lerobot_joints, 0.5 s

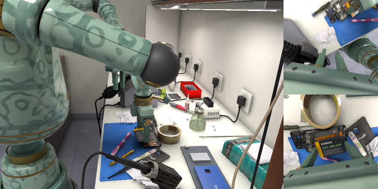R joints 76 21 -107 95 -137 81 64, 407 -69 800, 2 -1 -100, -9 -100 0, 86. L joints 103 32 -120 122 103 -77 54, 365 129 922, 0 1 -100, -84 -54 0, 30. Torso joints 357. Base. Camera 150 -737 1234, 32 87 -37, 94 -34 2
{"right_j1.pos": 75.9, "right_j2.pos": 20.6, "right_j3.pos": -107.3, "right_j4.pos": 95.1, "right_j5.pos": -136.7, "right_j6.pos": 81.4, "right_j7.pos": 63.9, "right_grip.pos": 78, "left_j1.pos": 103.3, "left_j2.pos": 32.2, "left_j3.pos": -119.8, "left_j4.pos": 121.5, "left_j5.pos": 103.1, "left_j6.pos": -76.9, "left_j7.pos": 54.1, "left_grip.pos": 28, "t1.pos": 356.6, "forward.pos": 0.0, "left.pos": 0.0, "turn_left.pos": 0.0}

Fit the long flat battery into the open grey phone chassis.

{"right_j1.pos": 75.0, "right_j2.pos": 19.6, "right_j3.pos": -107.5, "right_j4.pos": 90.5, "right_j5.pos": -138.5, "right_j6.pos": 78.9, "right_j7.pos": 63.0, "right_grip.pos": 72, "left_j1.pos": 103.3, "left_j2.pos": 32.2, "left_j3.pos": -119.8, "left_j4.pos": 121.5, "left_j5.pos": 103.1, "left_j6.pos": -76.9, "left_j7.pos": 54.1, "left_grip.pos": 28, "t1.pos": 356.6, "forward.pos": 0.1, "left.pos": 0.0, "turn_left.pos": 0.0}
